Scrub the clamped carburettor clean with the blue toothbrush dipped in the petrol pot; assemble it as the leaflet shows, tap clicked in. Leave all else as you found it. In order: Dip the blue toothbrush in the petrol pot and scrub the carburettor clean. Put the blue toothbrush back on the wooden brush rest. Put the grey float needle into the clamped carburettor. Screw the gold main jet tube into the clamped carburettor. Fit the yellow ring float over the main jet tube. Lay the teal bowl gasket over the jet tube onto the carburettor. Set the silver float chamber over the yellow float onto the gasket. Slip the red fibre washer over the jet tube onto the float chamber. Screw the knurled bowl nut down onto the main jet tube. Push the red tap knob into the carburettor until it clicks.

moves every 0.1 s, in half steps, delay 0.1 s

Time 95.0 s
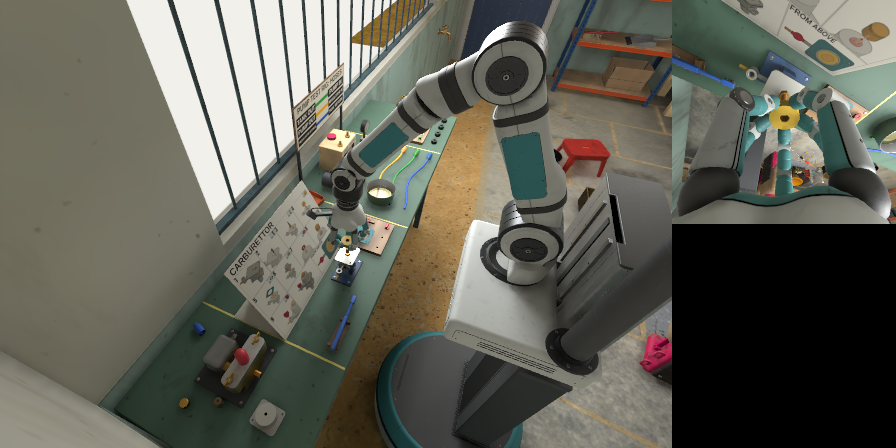C547 R505691417500600500575500566033t500478646i522493646m514520646r485521646l477493646e568553389

R504510502
R504524502
R504532502
R503532501
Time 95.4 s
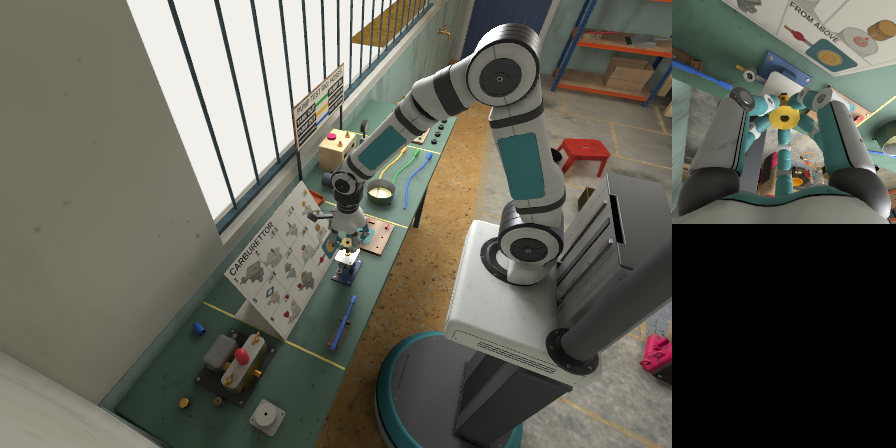C547 R505696417500600500575500566033t500478646i522493646m514520646r485521646l477493646e565554391

R504528500
R503522501
R503518501
R503514501
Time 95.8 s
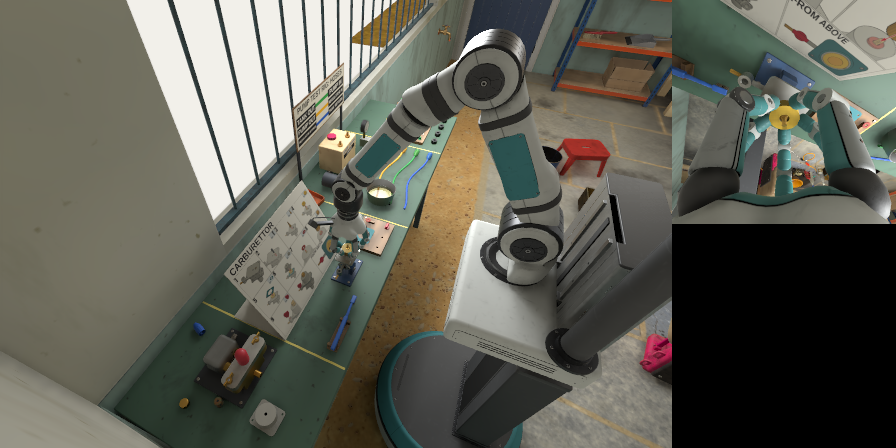C547 R505701417500600500575500566033t500478646i522493646m514520646r485521646l477493646e561557393

R503508501t500508497i489504495r506489495l511505494
hold
hold
Rt500507497i491503496m494491496r505491496l509504496
Rt500504499i494502498m496494498r503495498l505503498
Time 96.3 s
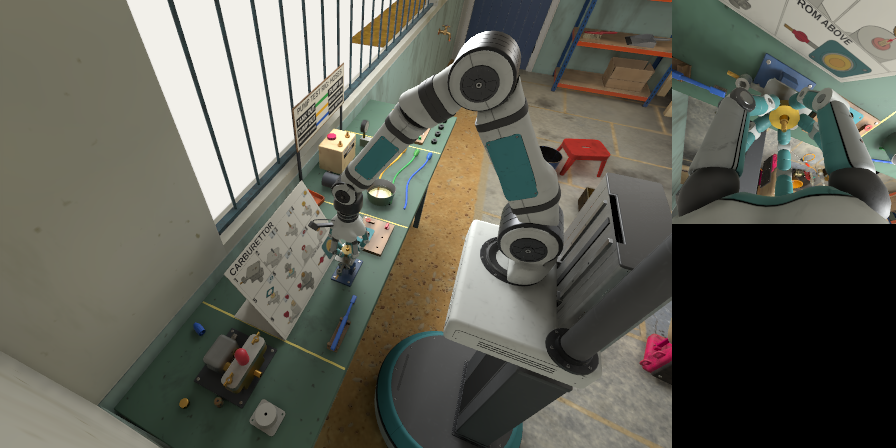C547 R505702417500600500575500566034t500477647i523493647m515521647r484522646l477493646e560557393

Rt500501499i498501499m499498499r501498499l502501499
Rt500500499i500500499m500500499r500500499l500500499
Rt500499500i501500500r500501500l500500499
Rm501500500l499500500
Rt500499500i501500500m501501500r499501500l499500500
Rt500497500i503499500m502502500r498502500l497499500
Rt500491499i507498499m504506500r496505500l494498500
Rt500493500i506498500m503505500
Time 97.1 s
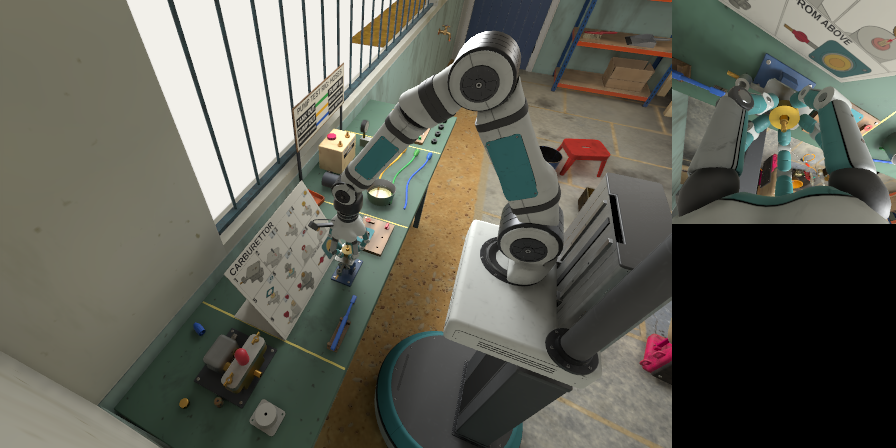C547 R505703417500600500575500566040t500474647i525492646m516523646r483524646l474492646e560557393

Rm502503500
Rm500500501r499500500
Rm500499500r501499500
Rm500499500r501498500
Rl500500501
hold
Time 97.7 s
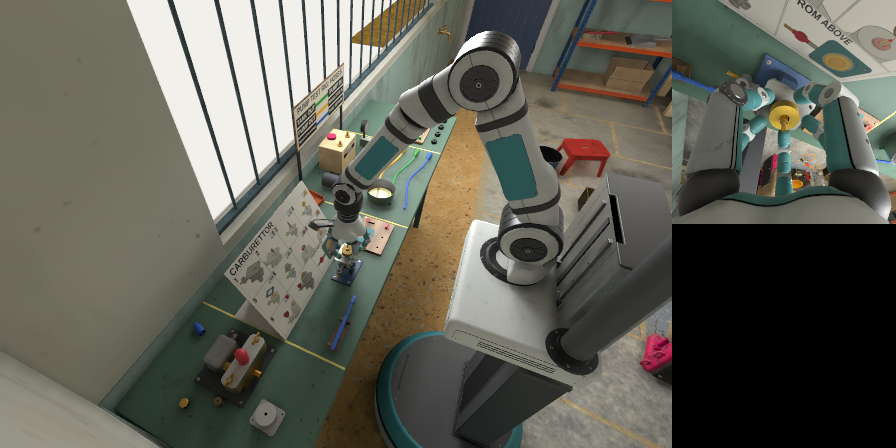C547 R505703417500600500575500566048t500468647i530490646m519526646r481526646l469490646e560557393

R503496501t500498500i502499500m501502500r499501500l498499500
R503476501t500494500i506498500m503505500r497504500l495498500
R503454501500498500500t500491500i508497500m505507500r495507500l492497500
R503446501500492500500t500489500i510497500m506509500r494509500l490497500
R503448501500486500500t500489500i511496500m507509500r493510500l489497500
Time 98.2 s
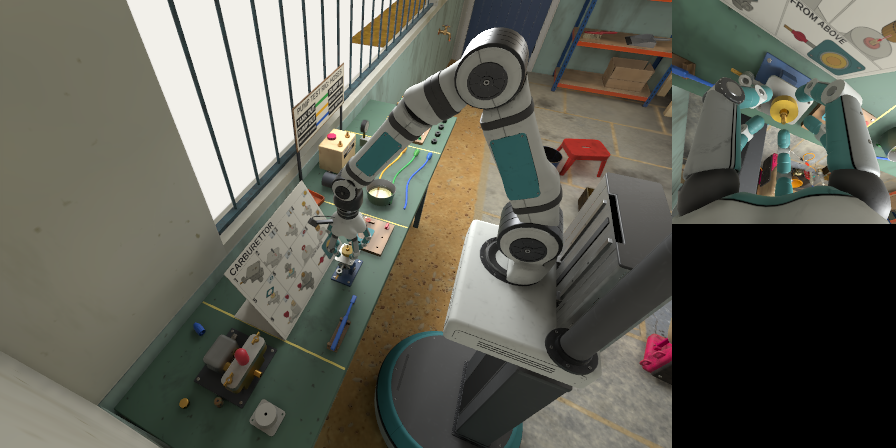C547 R505696417500600501574500567061t500461647i536488646m522531647r478530646l464488647e565554390

R502454503500476500500t500490500i511496500m507509500r493509500l489497500
R504462507500466500500
R506470510500464500500
R507476515498464501500
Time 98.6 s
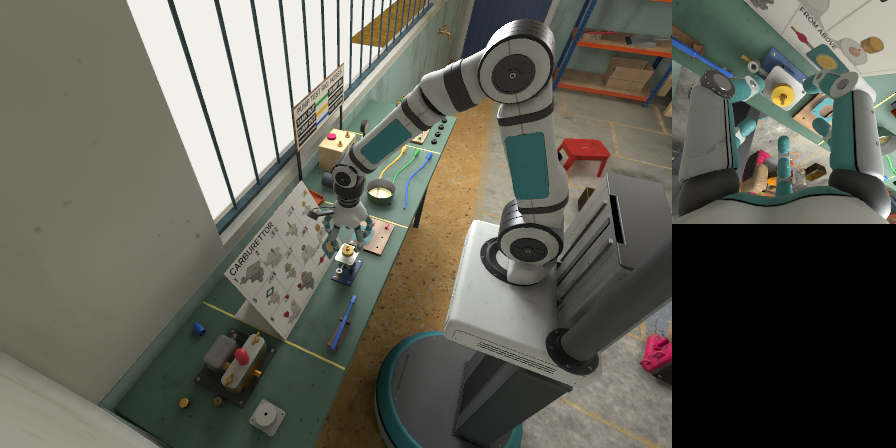C547 R506687418499600501559500581084t500450647i547484646m529540647r470540646l453485647e571551388

R507482519498464501500i501500500
R509490523500464500500
R512496523502464499500
R511500526500464500500
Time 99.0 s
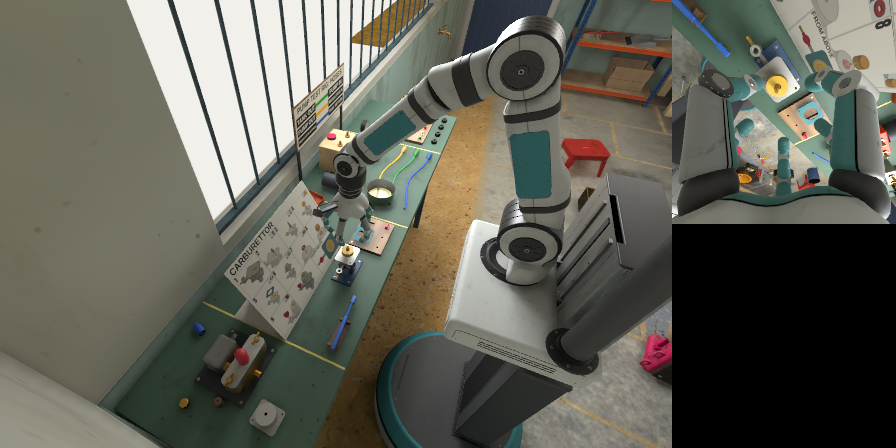C547 R507684423499600500535500594085t500450647i548484646m530541646r470541646l452485647e573551389

R510504524500464500500
R509506523500464500500
R509508523500464500500
R510512524500464500500
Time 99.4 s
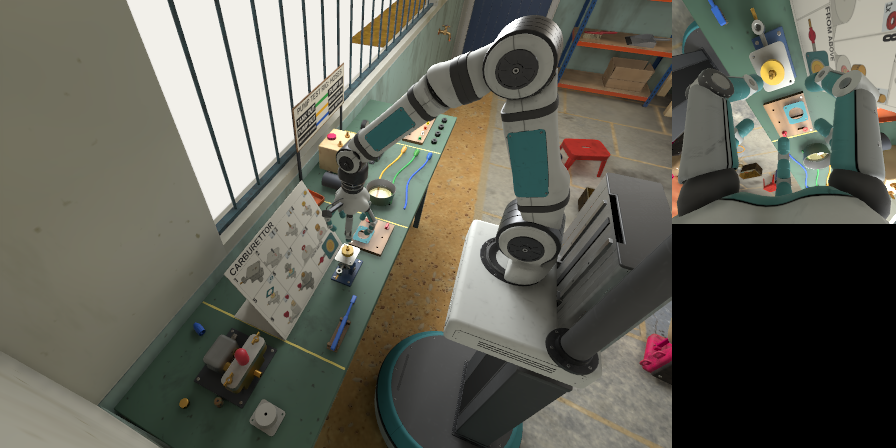C547 R509685428499600500508500600085t500450647i548484646m530541646r470541646l452485647e572551392

R511514526500464500500
R512516528500464500500
R513520529500464500500
R513522529500464500500
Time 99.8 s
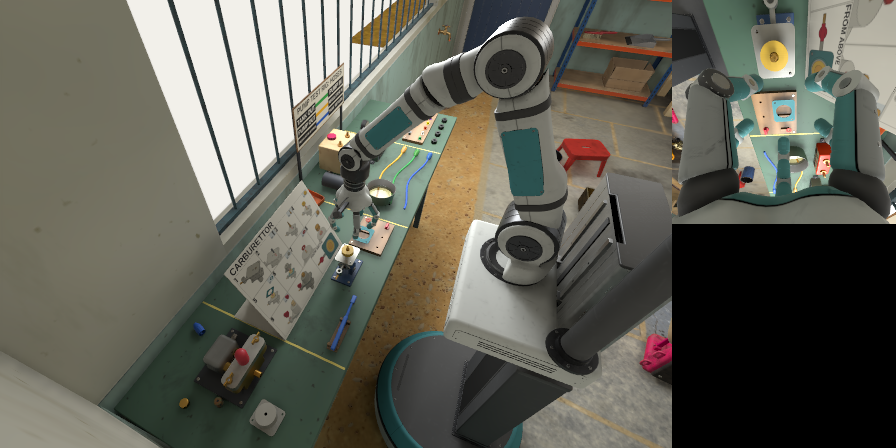C547 R510689433500600499480501598085t500450647i548484646m530541646r470541646l452485647e569553396

R513524534502464499500
R513526534502464499500
R513530537500464500500
R514532538501464502500
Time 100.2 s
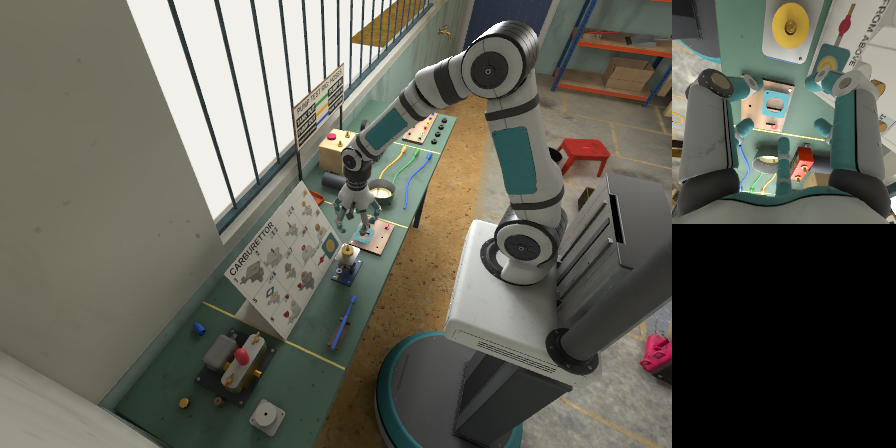C547 R513695441500600499454501589085t500450647i548484646m530541646r470541646l452485647e566557402

R516532537501466502500
R513530534500466500500
R511528530500464500500
R512526528500464500500
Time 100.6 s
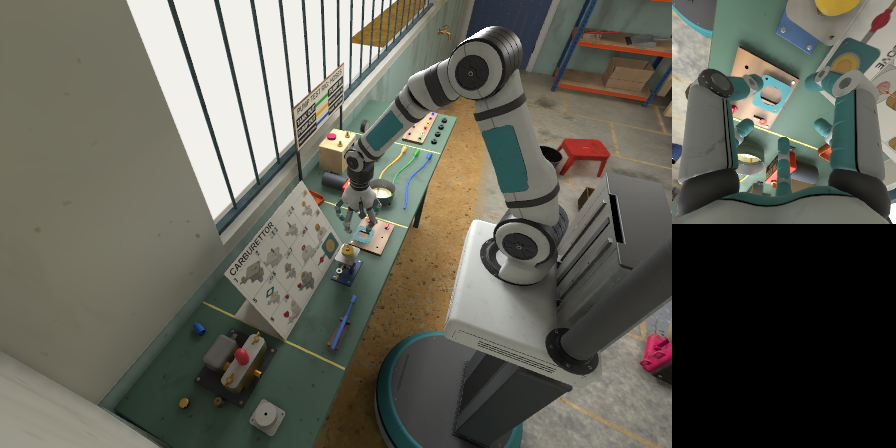C547 R515702449500600499432501573085t500450647i548484646m530541646r470541646l452485647e563561408

R511524526500464500500
R511524526503464501500
R509524527503466501500
R509520523500470500500
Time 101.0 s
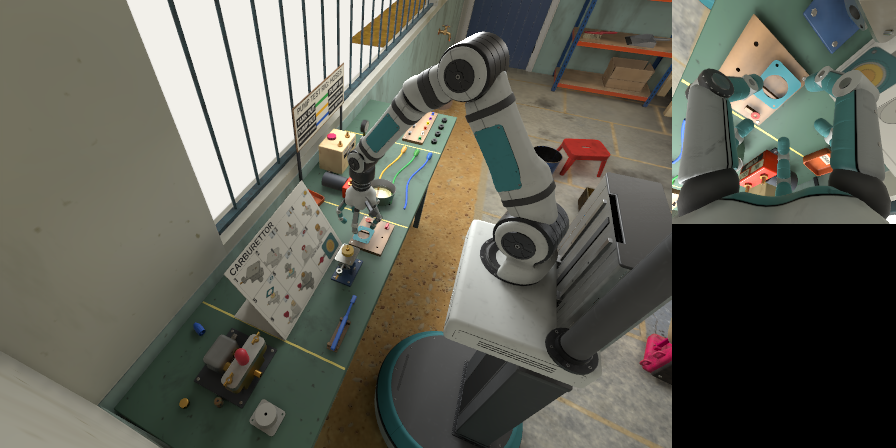C547 R517708455500600500414500552085t500450647i548484646m530541646r470541646l452485647e561564413

R506512513500482500500
hold
hold
hold
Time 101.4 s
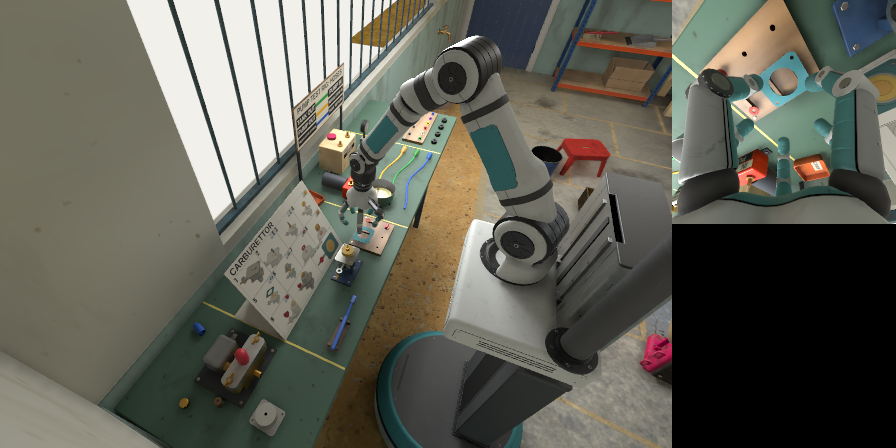C547 R518711457500600500409501542085t500450647i548484646m530541646r470541646l452485647e561566415

hold
R507512489
R514528480
R514536477500502500500
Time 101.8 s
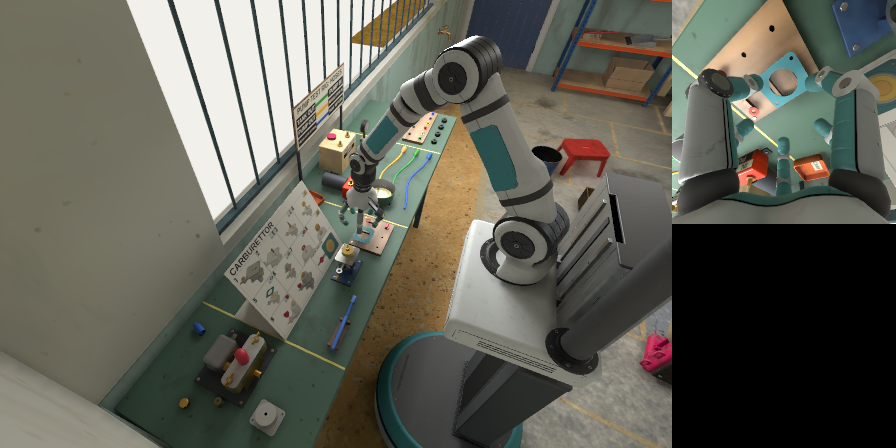C547 R519713456500600500409500542085t500450647i548484646m530541646r470541646l452485647e560567415

R510538482
R505534490
R504528495
R502516499
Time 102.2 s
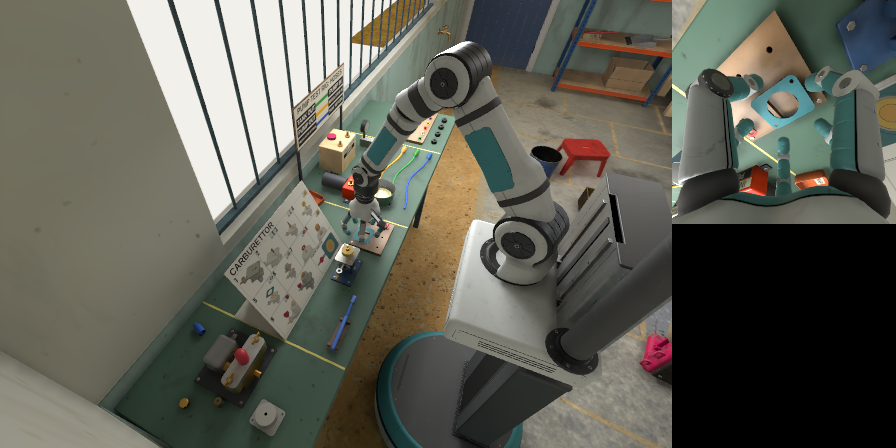C547 R520721453500600500410500543085t500450647i548484646m530541646r470541646l452485647e557570418

hold
hold
Rt500502500i499500500m499499500r501499500l502500500
Rt500505500i495502500m497496500r503497500l505501500
Rt500505500
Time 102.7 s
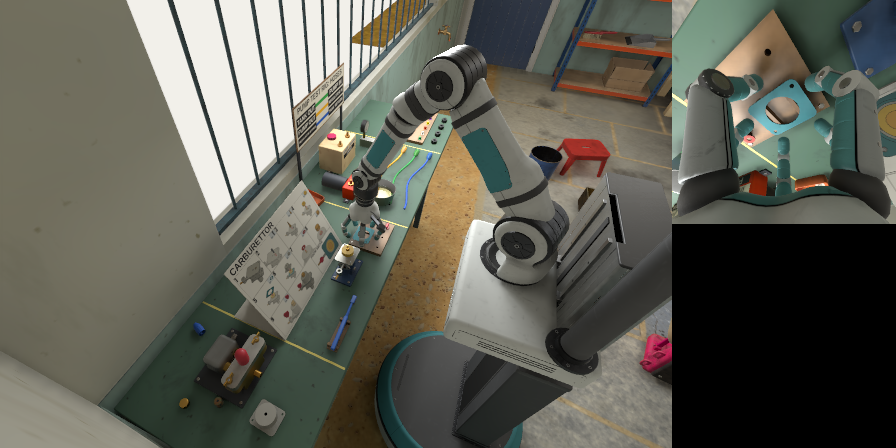C547 R520722453500600500410500543084t500450647i548484646m530541647r470540646l452485647e556571418

Rt500505500m497496500r503497500l505502500
Rt500505500i495501500m497496500r503496500l505502500
Rt500505500i495501500m497496500l505502500
Rt500505500m497496500r502496500l505501500
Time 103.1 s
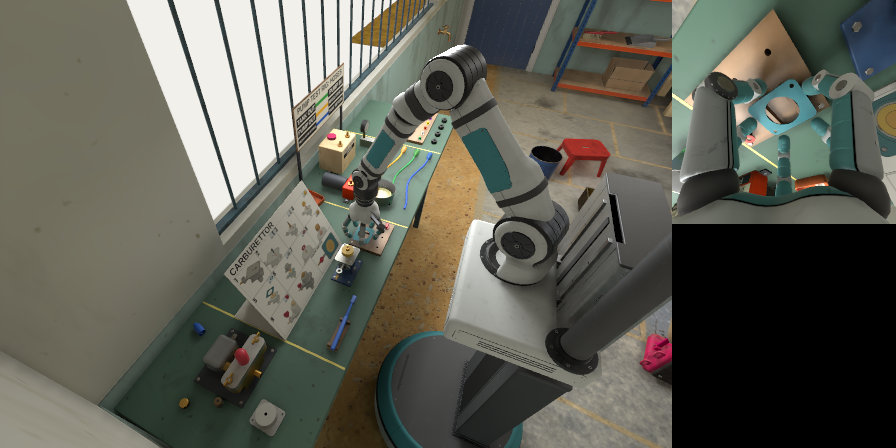C547 R520722453500600500410500543072t500457647i542486646m526536647r474536646l458487647e556571418

Rt500505500i495502500m497496500r502496500l502500500
Rt500505500i501500500m497496500r503497500l500499500
Rt500505500i501500500m499499500r503497501
Rt500506500r503497501
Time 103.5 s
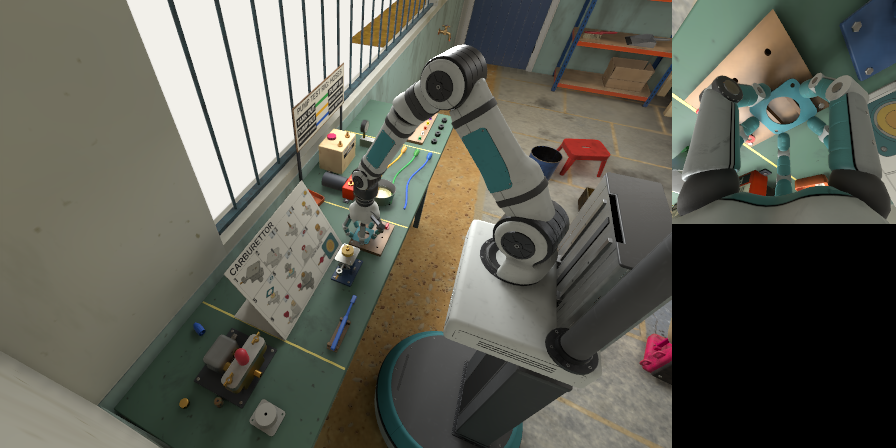C547 R520722453500600500410500543063t500463647i540487647m523532647r476533646l460487647e556571418

Rt500506500m501501500r501499500
Rt500505500r499500500
Rt500506500
Rt500506500
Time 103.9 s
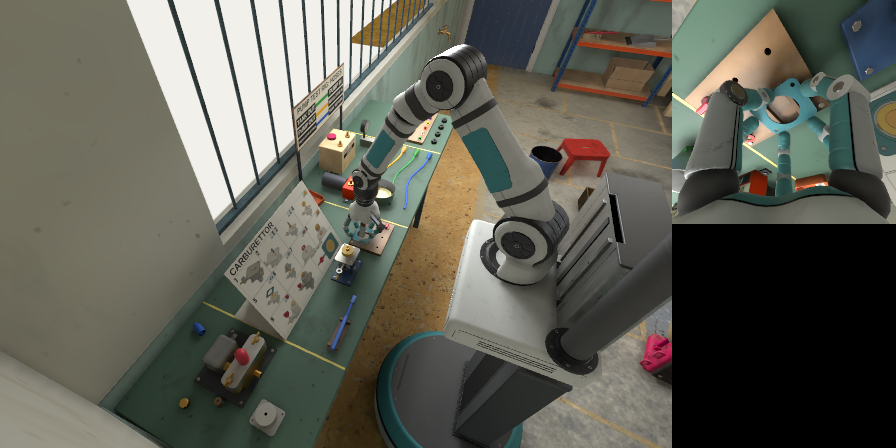C547 R520722453500600500410500543058t500469647i541487647m524533647r477532647l459486647e556571418

Rt500502499i497501499m498497499r503496499l504502499
Rt500503498i495501499m496495499r504494498l506502499
hold
Rt500504498l503501499
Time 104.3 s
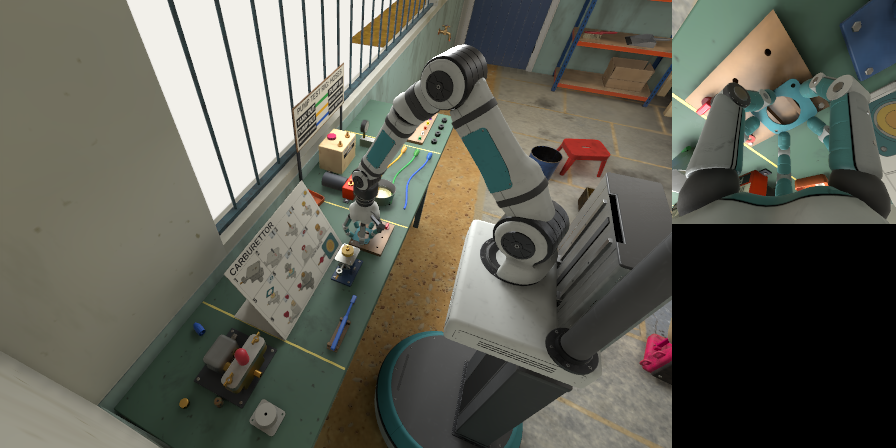C547 R520722453500600500410500543056t500470647i539487646m523532646r478531647l463488646e556571418

Rm498497499l502501499
hold
hold
R503490501
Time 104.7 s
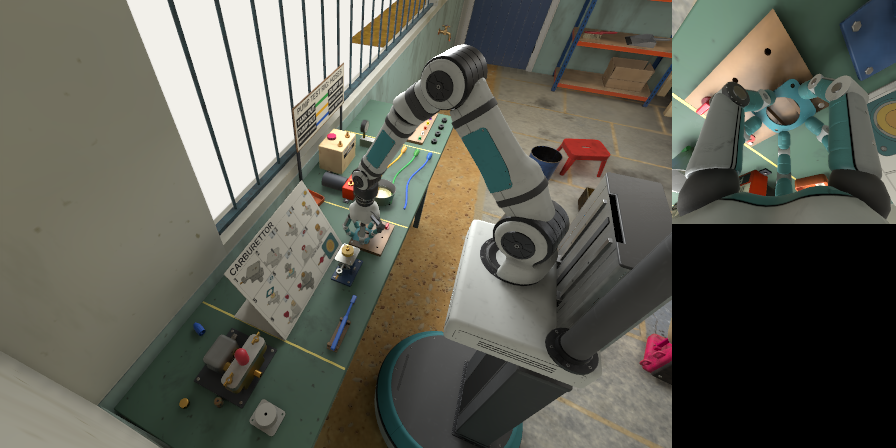C547 R520722453500600500410500543054t500470647i538488646m522531646r478530646l463488646e556571418

R502478499
R499460491
R492444479
R483426461
